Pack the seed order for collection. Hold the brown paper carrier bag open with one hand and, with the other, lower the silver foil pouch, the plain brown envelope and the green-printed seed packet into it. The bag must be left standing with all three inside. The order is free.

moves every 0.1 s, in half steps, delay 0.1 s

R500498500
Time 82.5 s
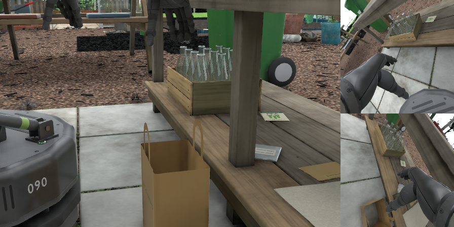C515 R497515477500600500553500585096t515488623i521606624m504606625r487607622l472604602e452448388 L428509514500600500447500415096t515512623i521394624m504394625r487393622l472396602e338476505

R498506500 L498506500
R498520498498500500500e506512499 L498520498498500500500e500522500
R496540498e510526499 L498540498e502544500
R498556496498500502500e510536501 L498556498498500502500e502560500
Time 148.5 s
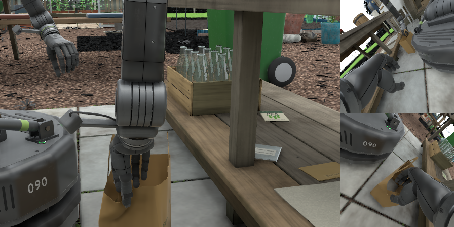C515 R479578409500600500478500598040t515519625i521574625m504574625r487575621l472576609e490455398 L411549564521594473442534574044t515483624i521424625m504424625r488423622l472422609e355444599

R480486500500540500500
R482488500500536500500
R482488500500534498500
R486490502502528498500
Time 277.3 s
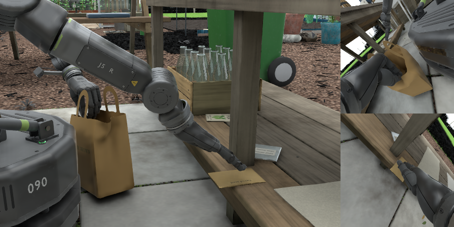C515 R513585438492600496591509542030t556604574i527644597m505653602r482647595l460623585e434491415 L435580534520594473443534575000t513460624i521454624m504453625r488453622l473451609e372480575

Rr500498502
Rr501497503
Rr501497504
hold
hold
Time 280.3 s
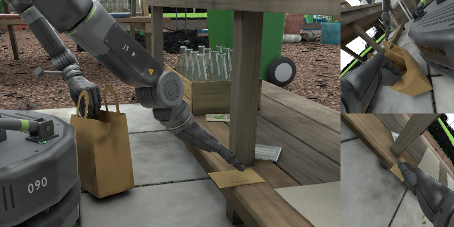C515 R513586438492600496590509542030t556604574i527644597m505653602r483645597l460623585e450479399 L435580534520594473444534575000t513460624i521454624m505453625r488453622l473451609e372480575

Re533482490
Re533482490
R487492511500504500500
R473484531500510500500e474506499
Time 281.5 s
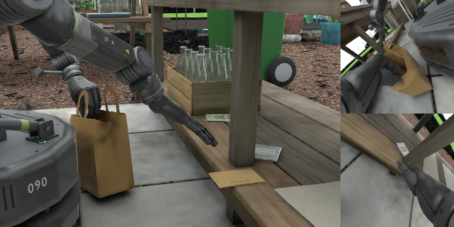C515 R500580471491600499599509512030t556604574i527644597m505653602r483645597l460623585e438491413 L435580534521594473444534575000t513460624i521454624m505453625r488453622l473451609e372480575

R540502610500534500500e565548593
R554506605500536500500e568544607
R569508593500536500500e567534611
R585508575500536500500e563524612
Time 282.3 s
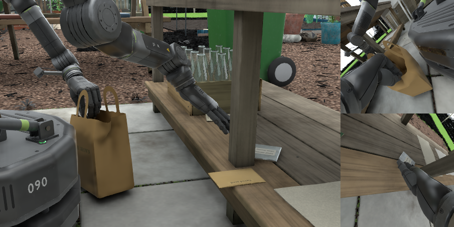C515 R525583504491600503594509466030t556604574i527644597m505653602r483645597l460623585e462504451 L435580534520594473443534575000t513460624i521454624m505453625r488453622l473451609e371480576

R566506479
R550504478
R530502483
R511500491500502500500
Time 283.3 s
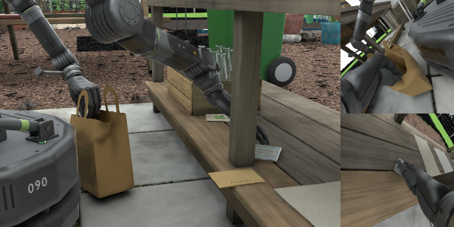C515 R541586499491600503591509460030t556604574i527644597m505653602r483645597l460623585e471502456 L435580534520594473443534575000t513460624i521454624m504453625r488453622l473451609e371480576

hold
R500514500
R502530498
R500538500
R500532500
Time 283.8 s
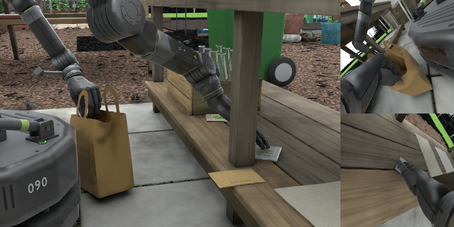C515 R541590499491600503591509460030t556604574i527644597m505653602r483645597l460623585e472502457 L435580534520594473443534575000t513460624i521454624m505453625r488453622l473451609e371480576

R498530500
R496532498m501498503r500500499
R494528497i500500499m502498503r499501499
Ri501500500m503497504r499499501
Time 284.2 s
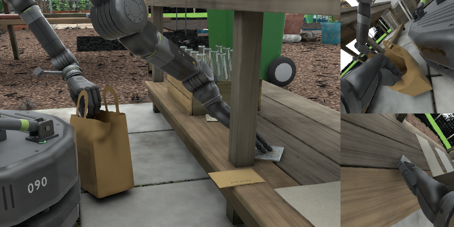C515 R542594499496600502592505460034t556604574i527646594m503660594r482648594l460623585e473501462 L435580534521594473444534575000t513460624i521454624m505453625r488453622l473451609e371480575

R496516496505498509500i501498503m504496506r500496505
R494514501i500496505m504496506r499496505
R492512505505498511500i501496506
R489512511m504496506
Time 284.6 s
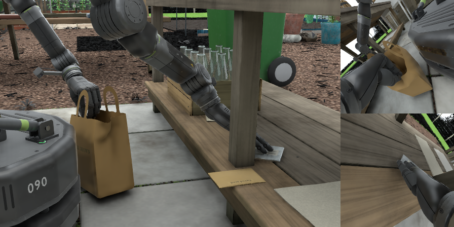C515 R542595499498600501592503460036t556604574i527647592m504661592r482649592l460623585e473501463 L435580534521594473444534575000t513460624i521454624m505453625r488453622l473451609e372480575

R486512518506496513500
R481510526506494513500i502496506m505496506
R475510531505492511500i503496505m504496506r501496506
R470512538505492511500i503497504
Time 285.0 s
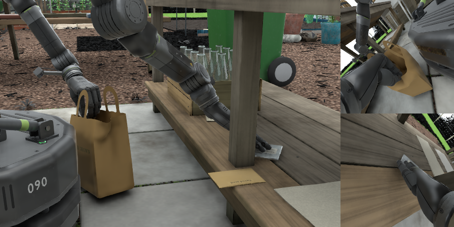C515 R541595503497600501592503462036t556604574i527648591m505662590r482650591l460623585e473501465 L435580534521594473444534575000t513460624i521454624m504453625r488453622l473451609e372480575

R464512536505490511500i504499502m502496506
R453510529503490512500i504500500m501496506r501496505
R437510511503490512500m500496506r500497505
R427510496503490512500i501498503m498496506r499497504e465512458
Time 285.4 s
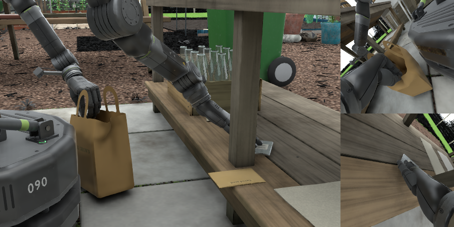C515 R535595509496600501594504467037t556604574i529649590m506662590r483650591l460623585e470502467 L435580534521594473443534575000t513460624i521454624m505453625r488453622l473451609e371480576

R420510483503490510500i498497504m497496506r498498502e473510439
R417510477503490510500i496496505m495496506r497496506e475506436
R417510475503492510500i495496505m495496506r496495506e467504441
R419510475503492510500i495496505e472500447
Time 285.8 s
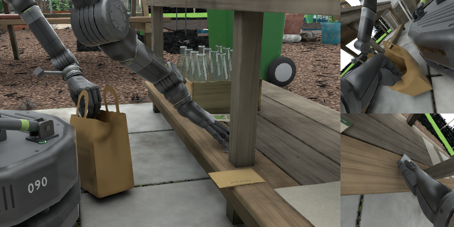C515 R521595507496600501596504474037t556604574i528649589m504663589r481651590l460623585e464504457 L435580534521594473443534575000t513460624i521454624m504453625r488453622l473451609e371480576

R423510476503492510500i496496505r499496506e482498450
R431510477503494510500i499496505m500496506r502496506e485496457
R444510482503496510500i501496505m503496506r505496506
R454510485i504496505m505496506r506496506
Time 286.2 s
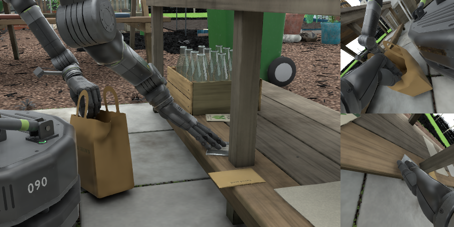C515 R508595503496600501598504479037t556604574i525648590m502662589r480651590l460623585e459504447 L435580534521594473444534575000t513460624i521454624m505453625r488453622l473451609e371480575

R466510488501498510500i504497504m505496506r506496506
R473508491i504498503m504496506
R481498494i501498503m500496506r501496506
R488484497i497498503m496496506r497496506
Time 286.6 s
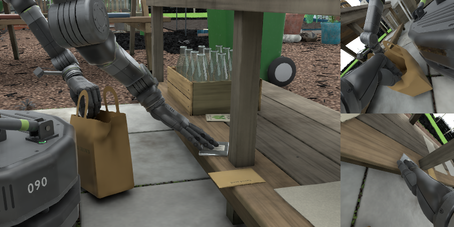C515 R503595502496600500598504481037t556604574i531649589m508662589r486651590l460623585e456504444 L435580534521594473444534575000t513460624i521454624m505453625r488453622l473451609e372480575

R494474497i495497504m495496506r495496505
R496468496i495497504m495496506r495498503
R500456498m497497505e492496481
R500450500i500498503m500497504r500499501
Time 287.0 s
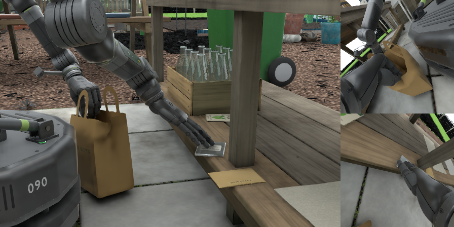C515 R502590501492600501598508481033t556604574i526645594m503658596r481647596l460623585e455503441 L435580534521594473443534575000t513460624i521454624m504453625r488453622l473451609e371480576

R500462500m501496505r502500500
Rm502497503r502500500
Rr501499501
R498500498
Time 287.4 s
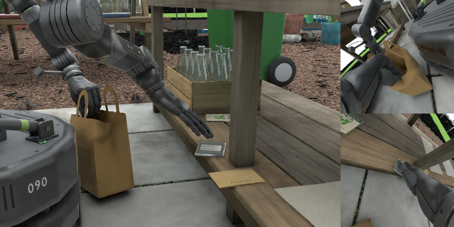C515 R502584502492600501598509481030t556604574i526644597m504653601r482646596l460623585e453503438 L435580534521594473443534575000t513460624i521454624m504453625r488453622l473451609e371480576

Rm500500501
hold
hold
R500500500m500500499
Rm500501498
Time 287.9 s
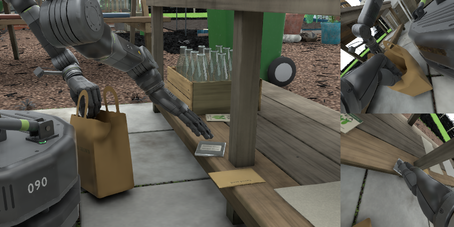C515 R502584501491600501598509481030t556604574i526644597m504653602r482645597l460623585e453503438 L435580534521594473444534575000t513460624i521454624m504453625r488453622l473451609e371480576

Rm500500499
hold
hold
Rm500499501
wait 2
Rm500500501
hold
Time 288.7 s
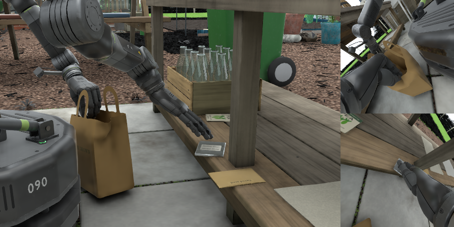C515 R502585502491600501598509481029t556604574i526644597m504653602r482645597l460623585e454503438 L435580534520594473444534575000t513460624i521454624m504453625r488453622l473451609e371480576

Rm500501500
hold
Rm500501499
Rm500502497
R500498502500498500500
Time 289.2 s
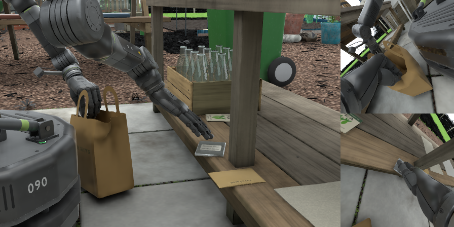C515 R502585502491600501598509481030t556604574i526644597m504654602r482645597l460623585e454503438 L435580534520594473444534575000t513460624i521454624m504453625r488453622l473451609e371480576

R510498521500488500500
R523500548500476500500
R537500578502462500500m500502497
R545500596500454500500
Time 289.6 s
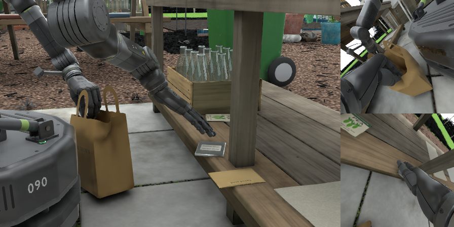C515 R505585508491600500599509491030t556604574i526644597m504653603r482645597l460623585e456503440 L435580534520594473444534575000t513460624i521454624m505453625r488453622l473451609e371480576

R550498605500448500500m500502497
R550498609500446500500m500502497e573490574
R548500603502448500500m500502497e569484575
R547500595502452500500m500502497e561480576
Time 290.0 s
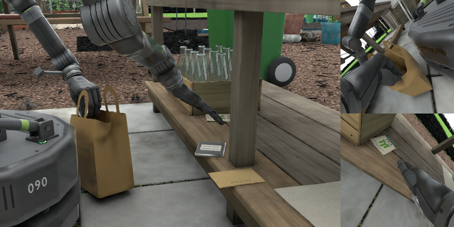C515 R515586528491600497596509527029t556604574i527643597m504652604r482645597l460623585e469502453 L435580534520594473443534575000t513460624i521454624m505453625r488453622l473451609e371480576

R540498584502458500500m500502497e548478573
R534498573502464500500m500502497
R527498557502470500500m500502497
R519498546500478500500m500502497
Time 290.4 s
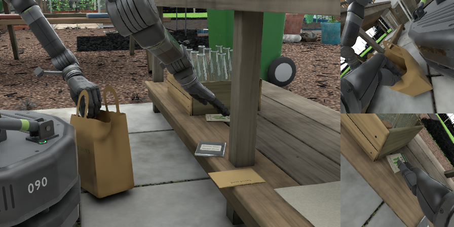C515 R523586544492600495584509553028t556604574i527644597m504651606r482645597l460623585e480498468 L435580534520594473443534575000t513460624i521454624m504453625r488453622l473451609e371480576

R511496527500486498500m500502497
Rm500502497
Rm500502497
Rm500502497
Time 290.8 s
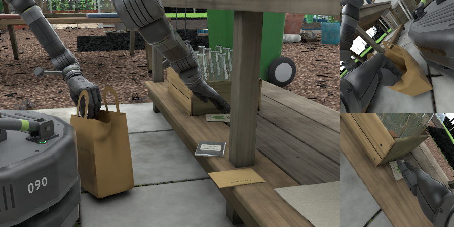C515 R526586549493600494580509560028t556604574i527644597m504649607r482645597l460623585e483496474 L435580534520594473444534575000t513460624i521454624m505453625r488453622l473451609e371480576

Rm500502497
Rm500502497
Rm500502497
Rm500502497
R498496500
Rm500502498
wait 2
R500514500m500502498
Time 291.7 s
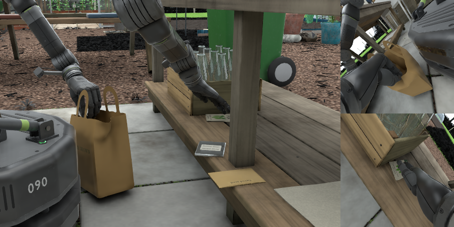C515 R525586549493600494580509560027t556604574i527644597m504648608r482645597l460623585e482496474 L435580534520594473443534575000t513460624i521454624m505453625r488453622l473451609e371480576

R502530500m500502498
R500538500m500502498
R502532500m500502498
R498534498m501502498
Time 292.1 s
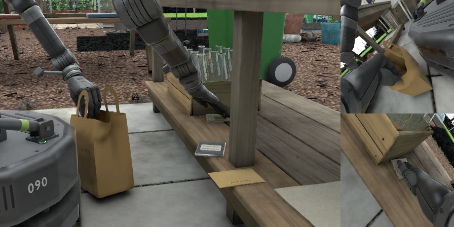C515 R526591550493600495580508560029t556604574i527643597m504652605r482645597l460623585e481495479 L435580534520594473443534575000t513460624i521454624m504453625r488453622l473451609e371480576

R498538496m501502497
Rm501502498
R495520491m501500500
R492516487
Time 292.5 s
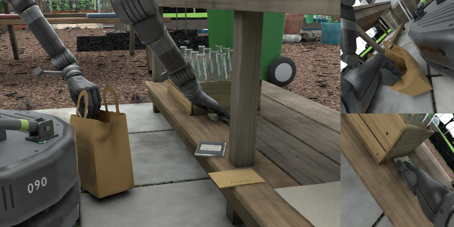C515 R527595551498600499580502560033t556604574i526645595m503659595r482646595l460623585e479494486 L435580534521594473444534575000t513460624i521454624m504453625r488453622l473451609e372480575

R490512485
R486510483489500511500
R482510482
R473510479
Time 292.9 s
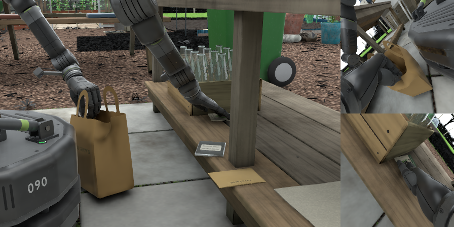C515 R526596551498600499580502560035t556604574i527647592m503661592r482648593l460623585e479494485 L435580534521594473443534575000t513460624i521454624m505453625r488453622l473451609e372480575

R467512475
R458512470
R452512467
R446512464
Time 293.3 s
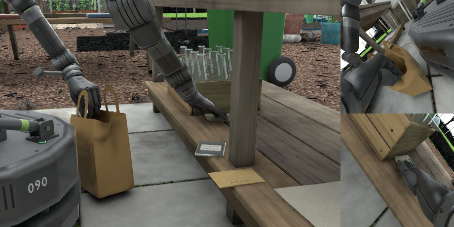C515 R522595548497600498580504560036t556604574i526647592m504661591r482649592l460623585e478497479 L435580534521594473444534575000t513460624i521454624m504453625r488453622l473451609e371480576

R441512462
R435512459
R433512459
R433512459e481510458
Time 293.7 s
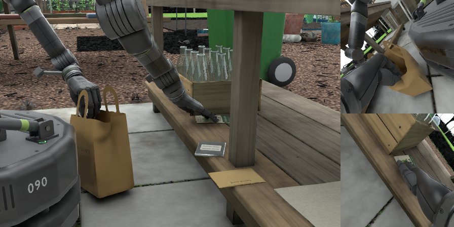C515 R512595543497600498580504560036t556604574i526647592m504661591r482649593l460623585e473501468 L435580534521594473444534575000t513460624i521454624m504453625r488453622l473451609e371480576

R435512459e484508462
R439512460
R446512464
R453512471
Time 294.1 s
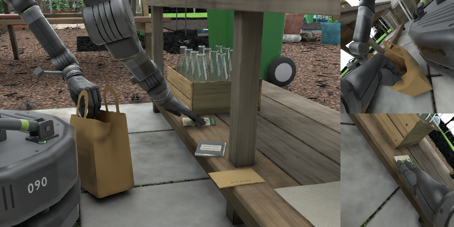C515 R501595537497600498580504560036t556604574i526647592m504661591r482649593l460623585e467503458 L435580534521594473444534575000t513460624i521454624m505453625r488453622l473451609e371480576

R463512476
R472512481
R478510482
R482500486
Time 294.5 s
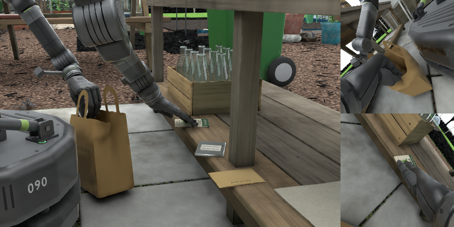C515 R495595533497600497580504560036t556604574i526647592m504661591r482649593l460623585e464504454 L435580534521594473444534575000t513460624i521454624m504453625r488453622l473451609e371480576

R489488489
R493478493
R498468496
R498456498m500500501
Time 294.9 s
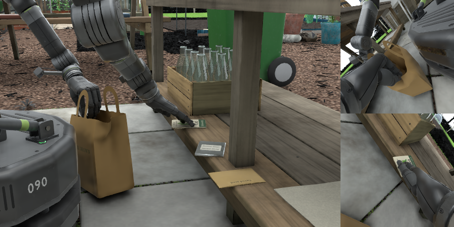C515 R493593532495600496580507560033t556604574i526644596m504658596r482646597l460623585e464504451 L435580534520594473443534575000t513460624i521454624m505453625r488453622l473451609e371480576

R498448500
R500464498m500500501
R500484498m500497504
Rm500497503
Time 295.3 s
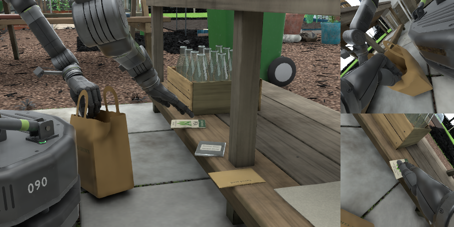C515 R493585532493600495580508560032t556604574i526644597m504658597r482645597l460623585e466503447 L435580534521594473444534575000t513460624i521454624m504453625r488453622l473451609e371480576

Rm500501498
Rm500502497
Rm500502497
Rm500502497
R502500500m500502497
Rm500502497
